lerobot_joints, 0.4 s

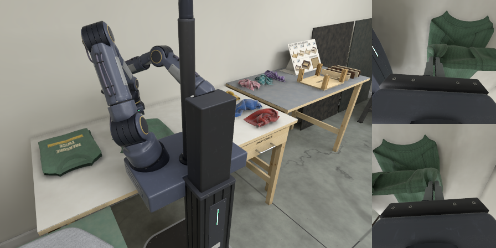R joints -34 69 -8 53 -15 72 -54, 565 69 982, 0 -9 -100, 100 1 0, 4. L joints -32 31 -10 121 -16 36 127, 357 67 982, 0 -8 -100, 100 0 0, 5. Torso joints 592. Base. Camera -681 406 1589, 74 -45 -50, -53 -85 -3
{"right_j1.pos": -33.7, "right_j2.pos": 69.1, "right_j3.pos": -7.9, "right_j4.pos": 52.7, "right_j5.pos": -15.1, "right_j6.pos": 71.7, "right_j7.pos": -53.9, "right_grip.pos": 4, "left_j1.pos": -32.1, "left_j2.pos": 30.8, "left_j3.pos": -9.8, "left_j4.pos": 120.8, "left_j5.pos": -15.7, "left_j6.pos": 35.8, "left_j7.pos": 126.7, "left_grip.pos": 4, "t1.pos": 592.5, "forward.pos": 0.0, "left.pos": 0.0, "turn_left.pos": 0.0}

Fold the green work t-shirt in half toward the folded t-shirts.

{"right_j1.pos": -35.0, "right_j2.pos": 79.8, "right_j3.pos": -8.2, "right_j4.pos": 43.6, "right_j5.pos": -15.9, "right_j6.pos": 72.3, "right_j7.pos": -51.3, "right_grip.pos": 0, "left_j1.pos": -21.8, "left_j2.pos": 35.8, "left_j3.pos": -10.2, "left_j4.pos": 125.2, "left_j5.pos": -15.9, "left_j6.pos": 23.1, "left_j7.pos": 118.6, "left_grip.pos": 0, "t1.pos": 592.5, "forward.pos": -0.1, "left.pos": -0.1, "turn_left.pos": 0.0}
